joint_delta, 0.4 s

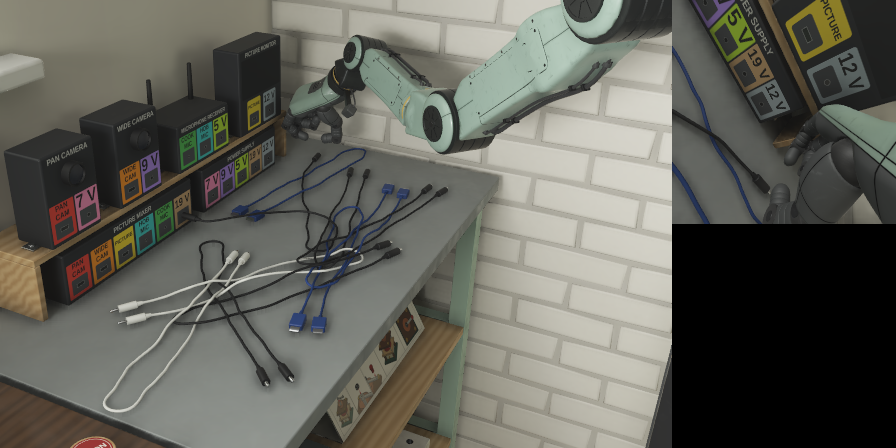R joints 40 44 54 16 -58 -60, 717 -471 50, 7 -40 -91, 99 16 0, 14, tips 22 33 129, 23 80 130, 8 52 90, -14 48 80. Torso joints 625. Base. Camera -47 1004 707, 39 -80 -46, -90 -45 2

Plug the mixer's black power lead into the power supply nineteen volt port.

R500500500500500500497t500500499i500496499m500501499r500500499
